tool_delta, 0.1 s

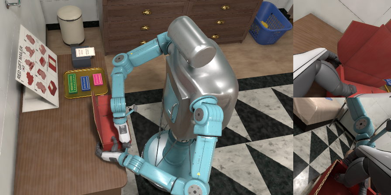R -9 1196 637, 0 100 1, 24 1 -97, 9, tips 15 35 123, 19 59 124, 4 59 123. L -102 1178 633, -27 29 92, 90 -28 35, 60, tips 19 -8 124, 21 -82 125, 4 -83 125. Base. Camera 1234, 7 78 62, 100 -8 0

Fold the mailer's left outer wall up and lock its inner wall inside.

R499500501500500500515t500490500i500510501m500509501 L493498502501500501485t486490499i500501500m500501500 B500500500
